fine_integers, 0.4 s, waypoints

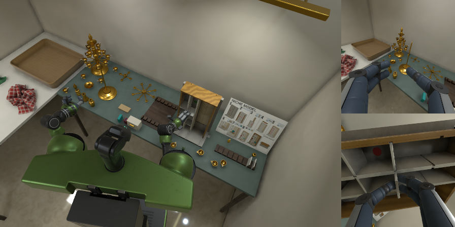R 623 -265 1066, 80 -59 7, -7 2 100, 3, tips 0 -13 145, 12 7 146, -12 8 146. L 501 436 1221, 91 25 -35, 26 -97 0, 34, tips 0 26 145, 12 -25 147, -12 -25 146. Base. Camera -217 -183 2276, 56 2 -83, 14 -99 6
62277,-26451,106626,13910,6825,7712,335,0,-1330,14470,1152,677,14643,-1151,753,14587,50103,43622,122122,-24357,-3211,-16981,3367,0,2562,14516,1151,-2510,14678,-1151,-2520,14648,0,0,0

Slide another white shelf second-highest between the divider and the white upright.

60428,-25881,106422,13909,6826,7709,940,0,-1491,14503,1151,1324,14670,-1151,1280,14669,50096,43622,122124,-24352,-3204,-16978,3359,0,2570,14512,1151,-2521,14672,-1151,-2531,14642,0,6,-1
